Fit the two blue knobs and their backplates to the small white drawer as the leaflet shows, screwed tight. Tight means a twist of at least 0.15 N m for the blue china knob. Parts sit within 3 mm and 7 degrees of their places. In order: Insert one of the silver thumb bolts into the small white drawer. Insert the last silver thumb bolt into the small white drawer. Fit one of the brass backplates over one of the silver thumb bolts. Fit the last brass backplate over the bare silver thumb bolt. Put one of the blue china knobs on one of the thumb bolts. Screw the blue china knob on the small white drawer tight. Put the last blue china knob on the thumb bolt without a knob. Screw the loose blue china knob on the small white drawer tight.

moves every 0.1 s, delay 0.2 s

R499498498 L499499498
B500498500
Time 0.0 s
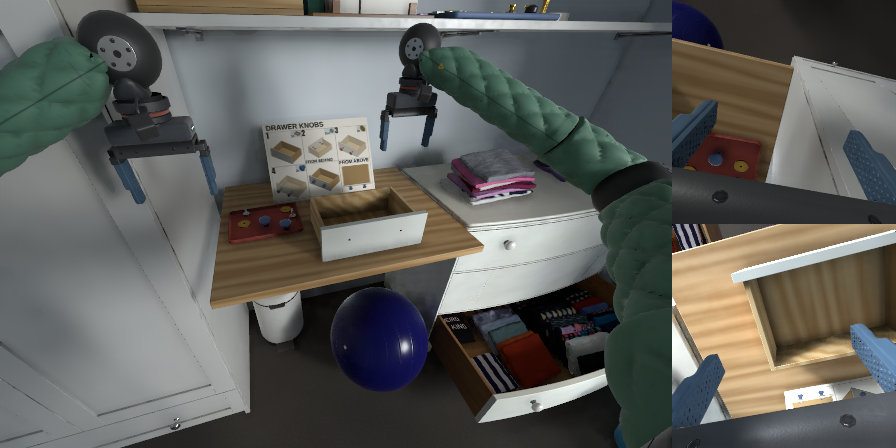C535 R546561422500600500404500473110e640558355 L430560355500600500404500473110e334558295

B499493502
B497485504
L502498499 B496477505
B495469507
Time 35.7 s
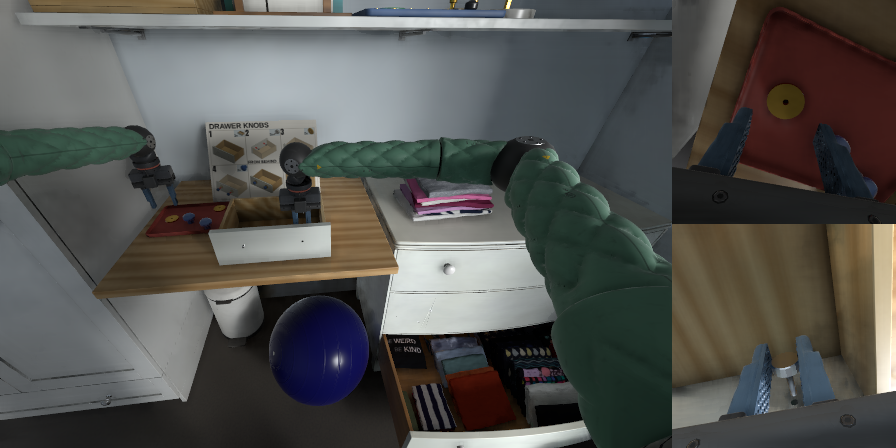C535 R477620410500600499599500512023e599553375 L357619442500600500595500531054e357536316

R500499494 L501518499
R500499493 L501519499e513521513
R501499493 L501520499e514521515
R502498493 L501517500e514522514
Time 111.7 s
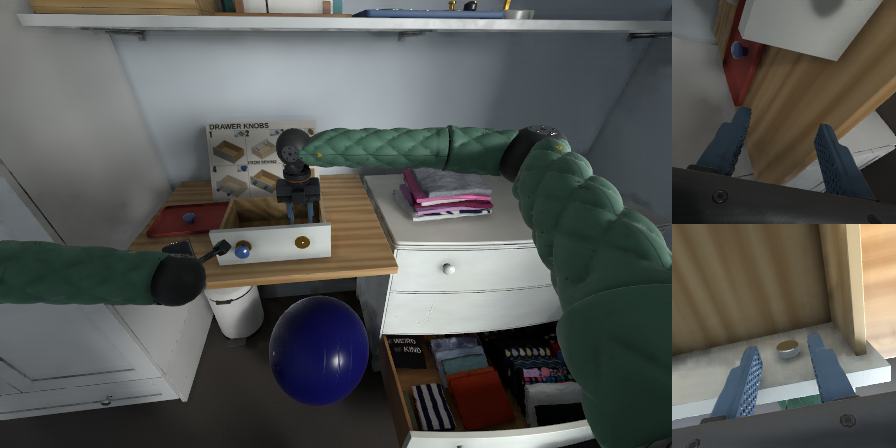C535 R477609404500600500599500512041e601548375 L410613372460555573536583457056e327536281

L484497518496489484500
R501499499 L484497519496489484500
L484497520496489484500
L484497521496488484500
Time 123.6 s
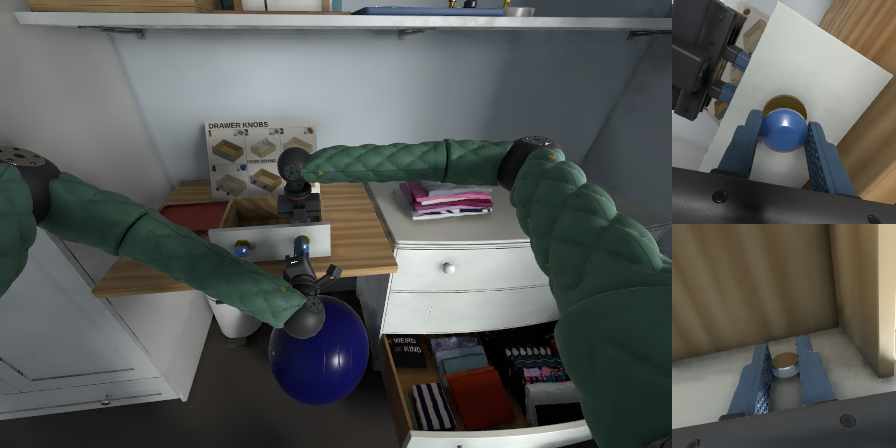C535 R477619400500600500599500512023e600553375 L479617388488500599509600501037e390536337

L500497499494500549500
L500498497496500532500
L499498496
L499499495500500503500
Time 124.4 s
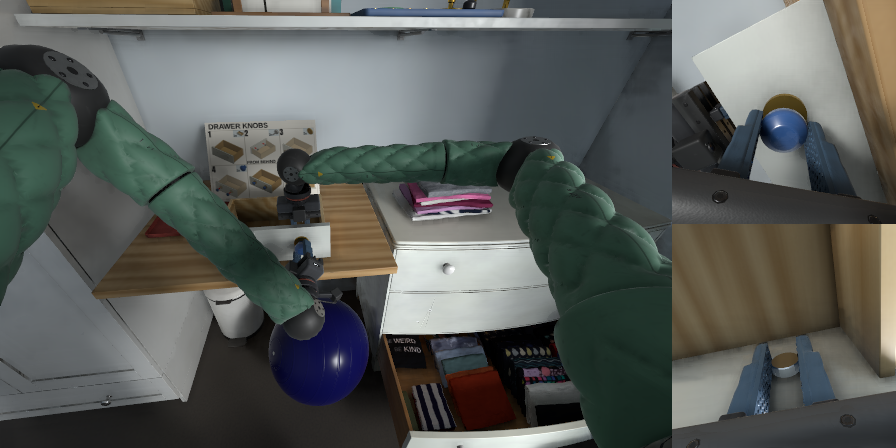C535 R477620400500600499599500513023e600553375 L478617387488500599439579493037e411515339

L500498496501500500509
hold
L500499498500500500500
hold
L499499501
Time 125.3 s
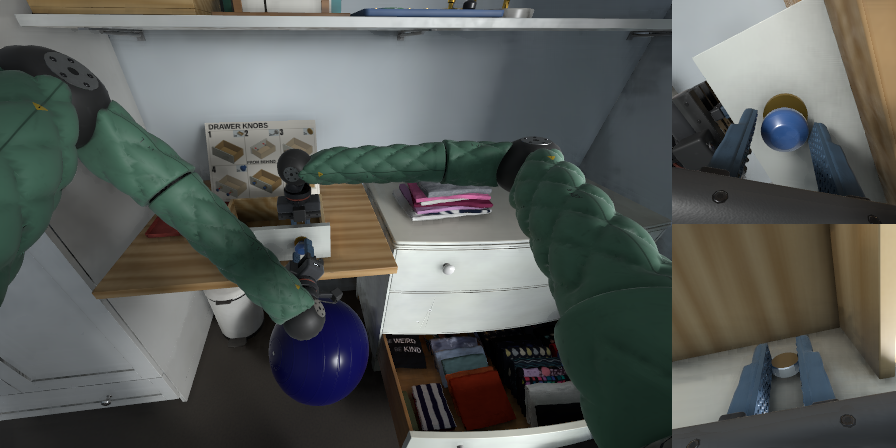C535 R477620400500600500599500512023e600553375 L478617388488500599443582493046e407519339

L498498499508500442500
L499499499508501441500
L500498499508501443500
L500498498508501443500
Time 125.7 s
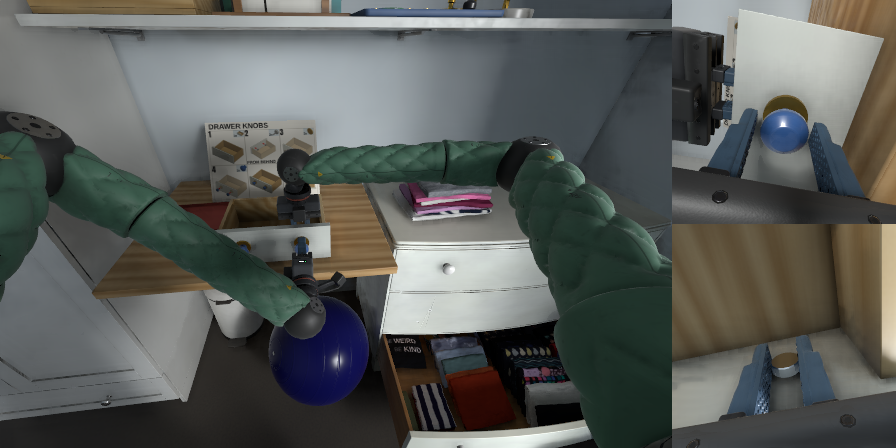C535 R477620400500600500599500513023e600553375 L478617388487500599516599502046e383544335

L500499498508501442500
L499499499508501443500e472569476
L499499499508500441500
L500498499508500442500e482566474
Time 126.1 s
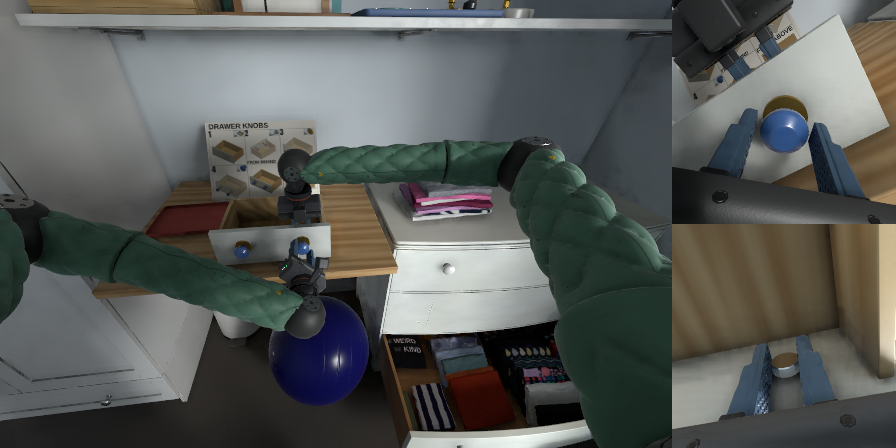C535 R477620400500600500599500512023e600553375 L478617388488500599582556510046e368572326

L500499498508500442500
L500498498508500443500e491560472
L500499498508501443500
L500499499508501442500e498558470
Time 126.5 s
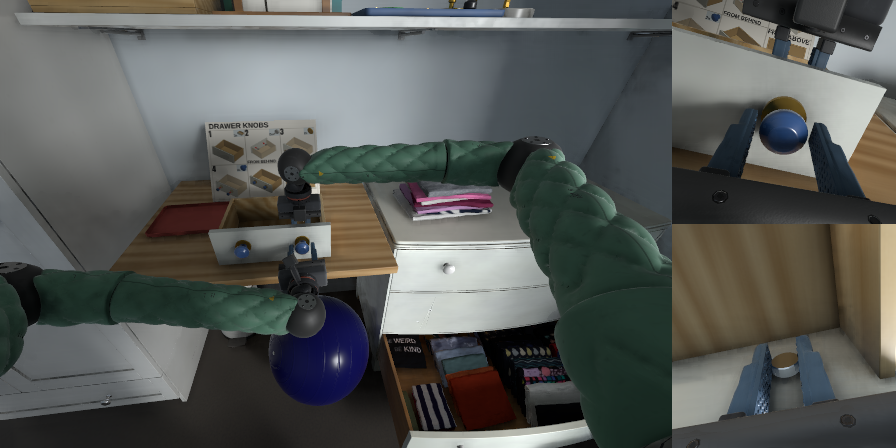C535 R477620400500600500599500512023e601553375 L479617388488501599597477512046e363597316

L499500499508500442500
L499498499508500443500e506555470
L499499498508500443500
L500499498508500443500e513551468
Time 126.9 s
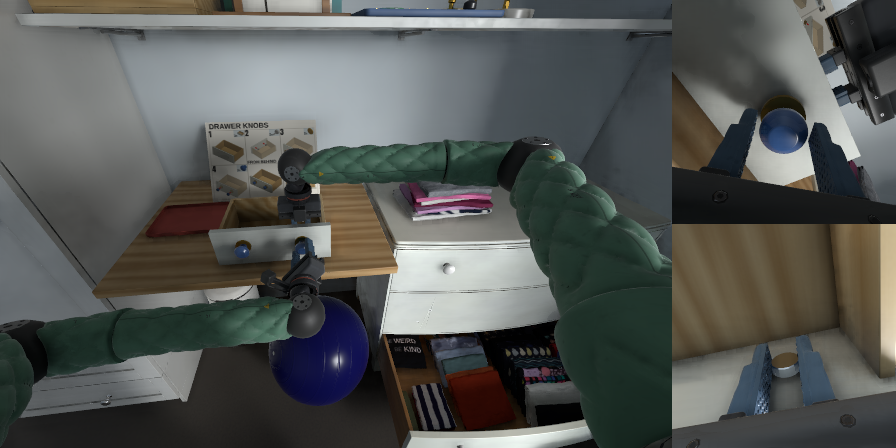C535 R477620400500600500599500512023e600553375 L479617388488501599548413506046e364621303

L500499498507500446500
L500498499505500466500
hold
L500498499501500498500
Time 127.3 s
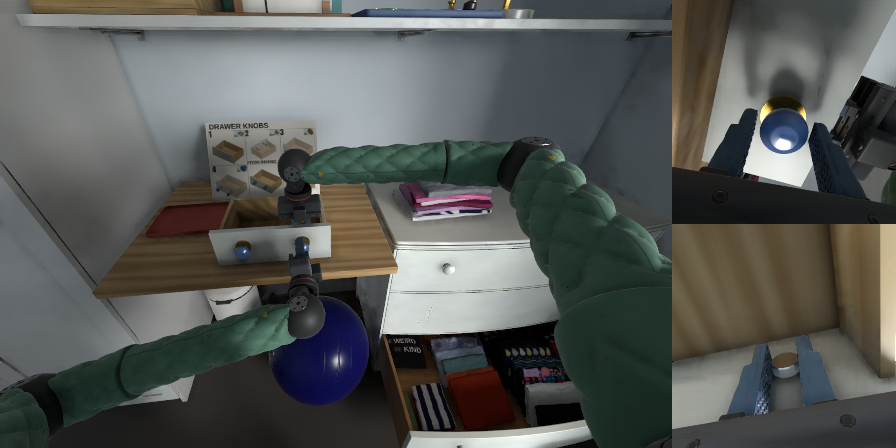C535 R477620400500600500599500512023e600553375 L478617388488500599474403497046e369640292

hold
hold
hold
L499499499500500500460
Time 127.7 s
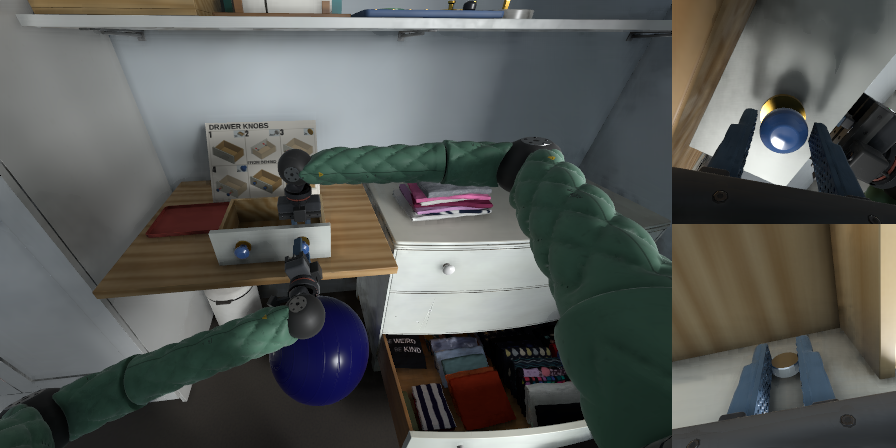C535 R477620401500600500599500512023e600553375 L479618388488500599469405496046e369640292

L499499499500500500460
L499498499500500500460
L500498498500500500462
hold
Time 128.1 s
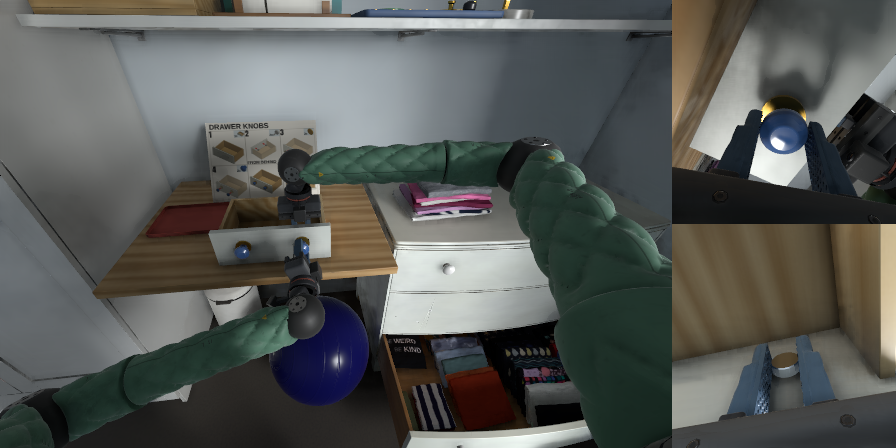C535 R477620401500600500599500512023e600553375 L478618388488500599469405496037e369640292

hold
L500498499499500512500e494487509
L500498499496500534500
L500498499494500550500e484453529
R499498499 L500499499493500556500
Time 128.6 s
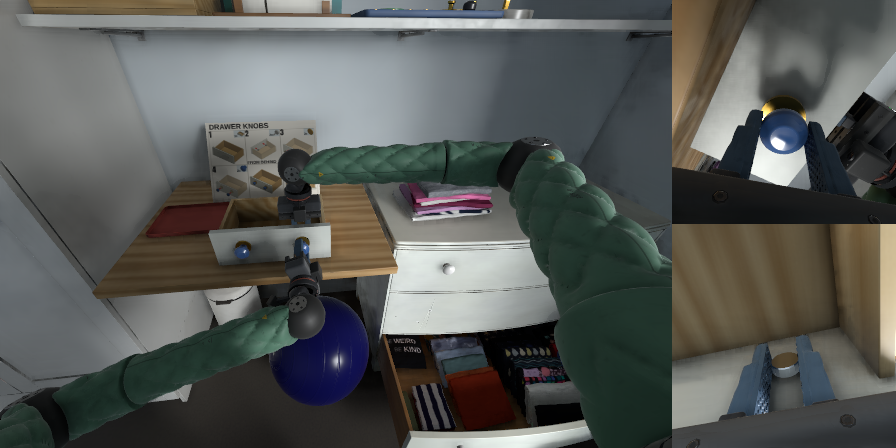C535 R477620400500600500599500513023e600553375 L479617388488500599481402497037e367635295

L500498499493500558500e488444532
L500499498493500558500
L499499499493500557500e495443529
L499499499493500558500
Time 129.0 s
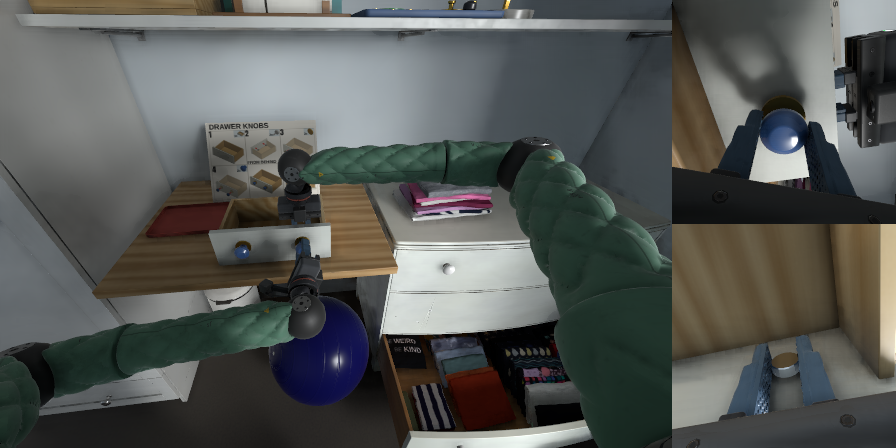C535 R477620400500600500599500513023e600553375 L479617388488499599556418507037e363613308

L499498499492500557500e503440528
L500498499492499558500
L500498499493499557500e512439527
L500498498494500557500
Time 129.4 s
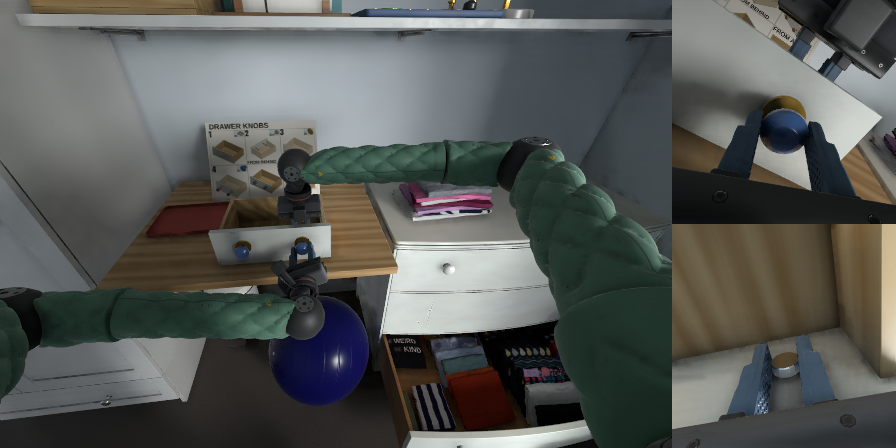C535 R477620400500600500599500513023e600553375 L479617388489500599598487511037e364588320

L500498498493500558500e522434525
L500498498493500558500
L500497499493500556500
L500498498493500556500e538435519
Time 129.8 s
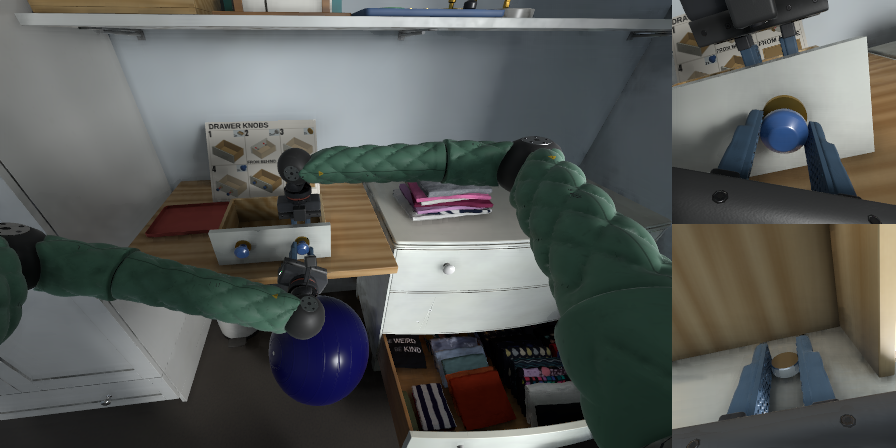C535 R477620400500600500599500512023e600553375 L479617388488500599576564510037e373562330

L500498498493500557500
L501498498493500557500
L501498498493500557500
L501498498493500557500
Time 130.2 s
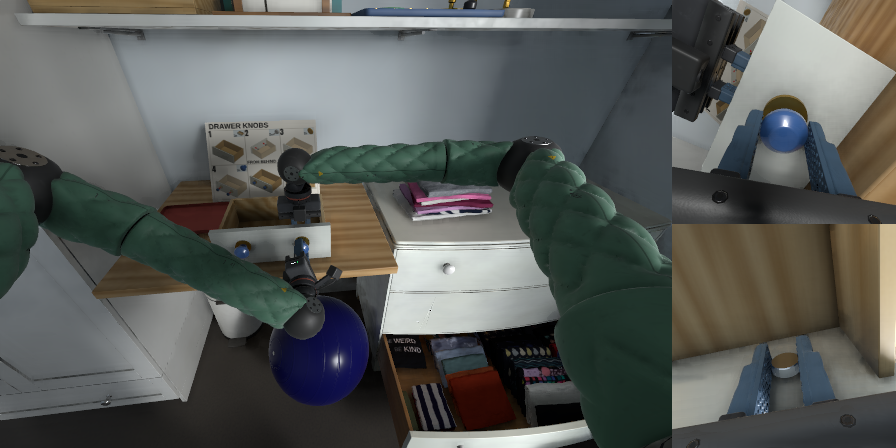C535 R477620400500600500599500513023e600553375 L478617388488499599506600501037e391534337

L500499498494500544500
L500499498497500524500
hold
hold
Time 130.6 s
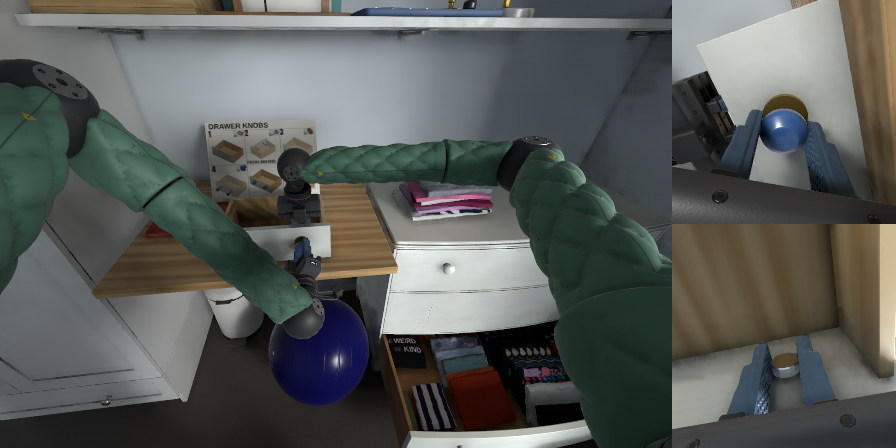C535 R477620400500600500599500513023e599553375 L478617388488499599440580494037e410516339

hold
hold
L501499498500500499514
L501499498500500499509
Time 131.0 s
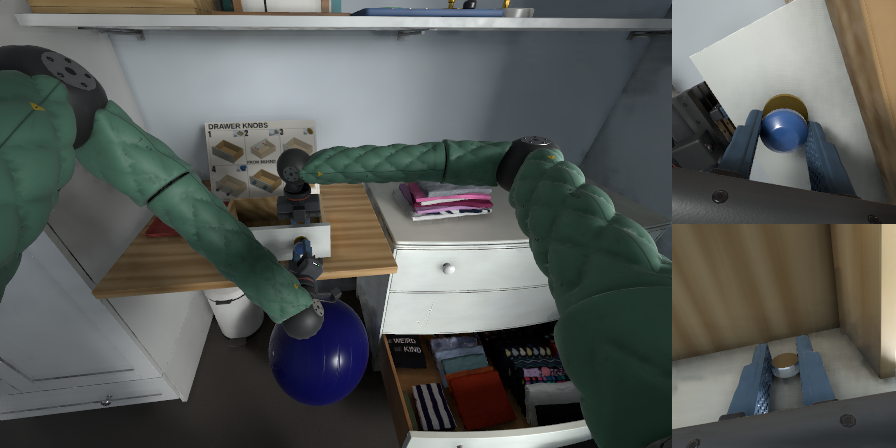C535 R477620400500600500599500513023e600553375 L478617388488499599439579493037e410516339

hold
hold
L500498499501500488500
L500499499504500466500
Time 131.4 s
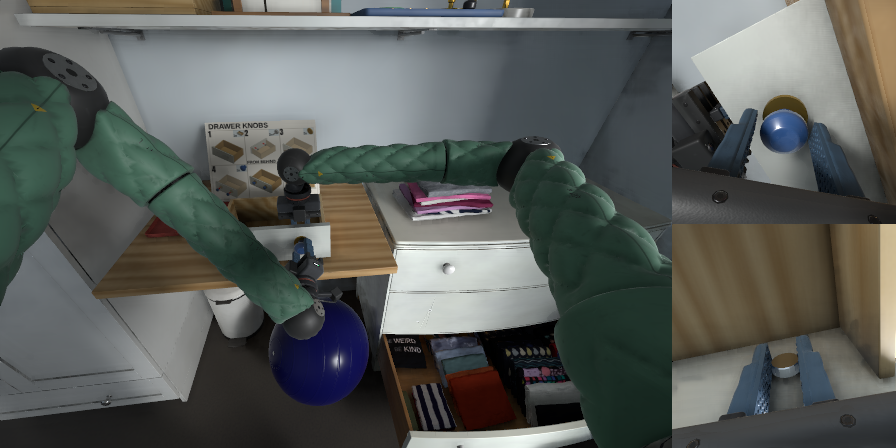C535 R477620400500600500599500512023e600553375 L478617388488499599439579493046e410516339

L498500499506500449500
L497499499507500443500
L499498499507501441500
L500498498508501443500
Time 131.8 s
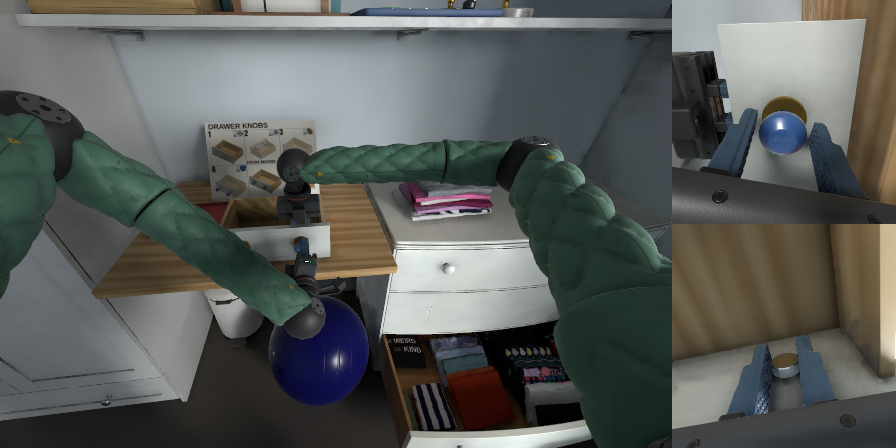C535 R477620400500600500599500513023e600553375 L478617388487500599495600499046e391534337

L500498498508500444500
L500499499508500442500
L500499499508501442500
L500499499509501442500e474568475
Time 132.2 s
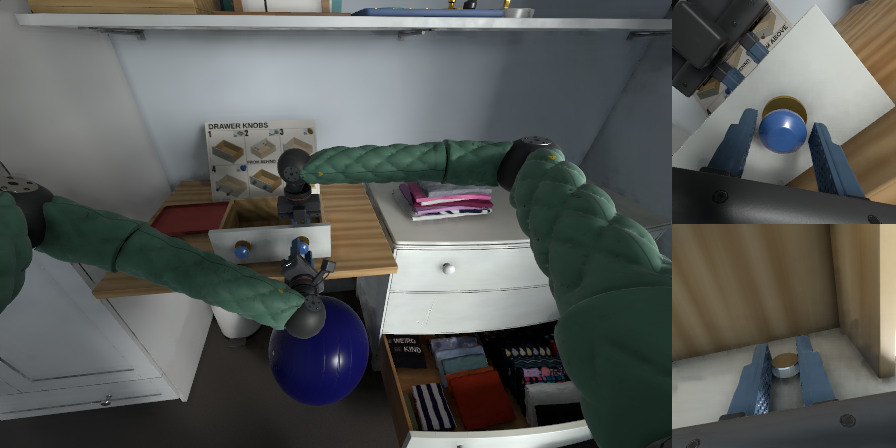C535 R477620400500600500599500512023e600553375 L478617388487501599569572508046e373562330

L500498498508501442500
L500498498508500443500e485563474
L499499498508500442500
L500499499508500442500e494561472
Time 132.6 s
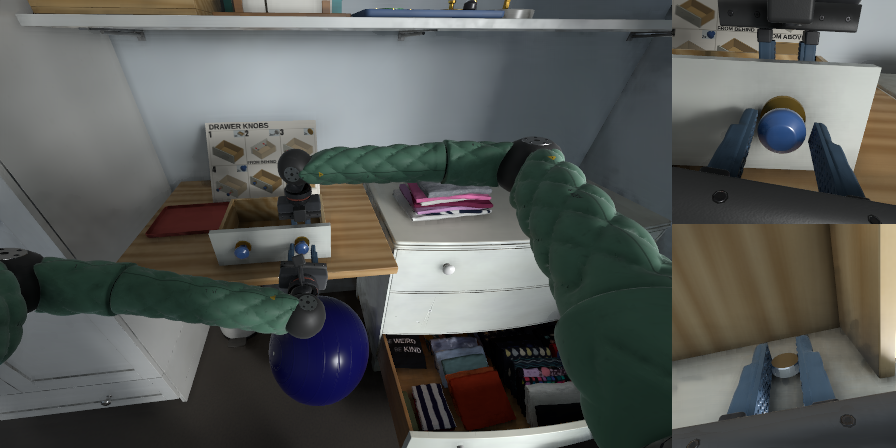C535 R477620400500600500599500513023e600553375 L478617388488501599599497512046e364589319

L500499499508500442500
L501499499508500442500e502558470
L500499498508500442500
L500498498508500443500e507553469
